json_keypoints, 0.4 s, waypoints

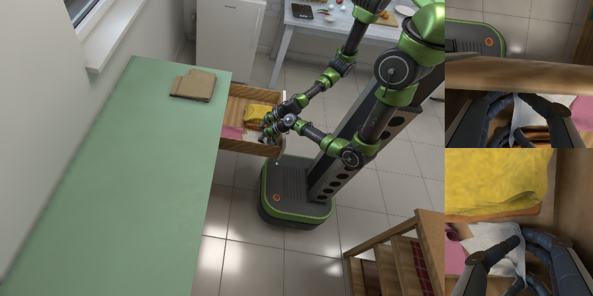R 326 -55 40, 5 0 -100, -100 1 -5, 0, tips 0 -7 141, 12 11 145, -12 10 145. L 327 38 40, 5 -1 -100, 100 0 5, 0, tips 0 5 142, 12 -9 145, -12 -9 145. Base. Camera 558 920 1190, 0 -58 -82, -99 -13 9
{"right": {"points": [319.4, -54.9, 159.7, 335.8, -54.7, 40.4, 315.6, -54.6, 39.4], "thumb": [0.0, -6.5, 141.4], "index": [11.5, 11.1, 144.7], "middle": [-11.5, 10.4, 144.7]}, "left": {"points": [320.1, 38.4, 159.6, 336.6, 37.6, 40.3, 316.6, 37.7, 39.2], "thumb": [0.0, 5.5, 141.9], "index": [11.5, -8.8, 145.1], "middle": [-11.5, -8.6, 145.1]}, "base": [0.0, 0.0, 0.000]}

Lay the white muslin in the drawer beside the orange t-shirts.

{"right": {"points": [317.5, -55.9, 155.9, 339.7, -55.8, 36.6, 303.0, -55.6, 35.4], "thumb": [0.0, -21.0, 145.0], "index": [11.5, 21.6, 146.2], "middle": [-11.5, 21.5, 146.2]}, "left": {"points": [318.4, 38.3, 155.4, 340.9, 38.2, 36.2, 305.5, 38.3, 34.8], "thumb": [0.0, 21.0, 144.4], "index": [11.5, -20.9, 145.6], "middle": [-11.5, -20.6, 145.6]}, "base": [0.1, 0.1, 0.000]}
